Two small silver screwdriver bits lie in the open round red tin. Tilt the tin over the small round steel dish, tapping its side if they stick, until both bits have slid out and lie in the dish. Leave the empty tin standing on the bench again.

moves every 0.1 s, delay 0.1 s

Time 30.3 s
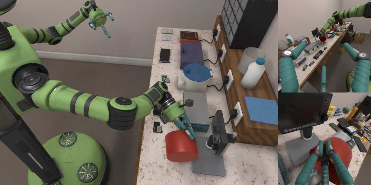C548 R551681354555537425465428440010e485629345 L456639485546507412416472454102e371665512

hold
R500501506495498500500
R501502513489497500500
R501503520483496500500
R500503523480495499500
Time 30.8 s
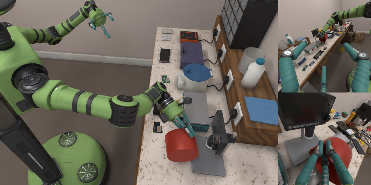C548 R551682358557528423467422447010e487631351 L456639485546507412416472454102e371665512

R499504525478495499500
R498505524478495498500
R498505522480495498500
R498505520483495498500
R497504518484496498500
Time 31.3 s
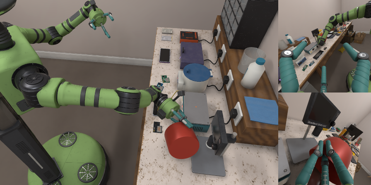C548 R551684369564500423468409473010e488638366 L456639485546507412416472454102e371665512

R497505518484496498500
R497505517484496498500
R497506517484496498500
R496506515485496498500
R496506513487497498500
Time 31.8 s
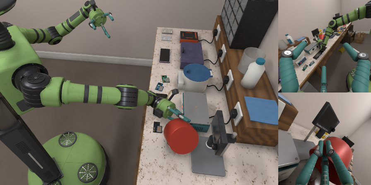C548 R549687377568479430466406495010e485647377 L456639485546507412416472454102e371665512

R497504509491498498500
R498503505494498499500
hold
hold
R500500500
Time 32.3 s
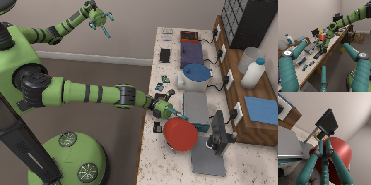C548 R548688379570472434465406502010e484650380 L456639485546507412416472454102e371665512

hold
hold
R498495497504501499500
R496490492509502499500e507482491
R494485487516502499500e511468487
R492483483519503499500e511461483
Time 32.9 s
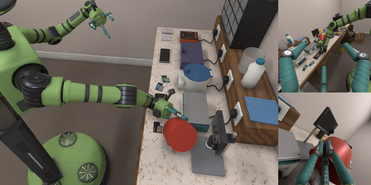C548 R547685377569479430464407493010e486644377 L456639485546507412416472454102e371665512

R490482480521503498500e509459476
R490483479522504498500e506465470
R490484478522504498500e504470466
R489485477522504498500
R489487476521503498500
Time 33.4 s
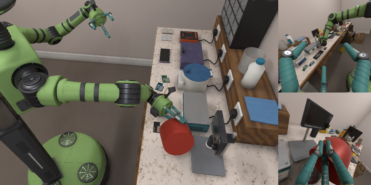C548 R542677366565506424460418460010e488628363 L456639485546507412416472454102e371666512

R489487477522503498500
R489489476522503498500
R489491476522503498500
R489493475521503498500
R489494475521503498500
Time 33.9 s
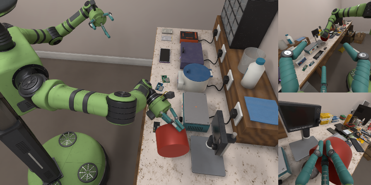C548 R537673356562529427455436437010e483622340 L456639485546507412416472454102e371666512

R489496475522503498500
R489497475522503499500
R489500476522503499500
R489502476521503499500
R489504476521503498500e465514460
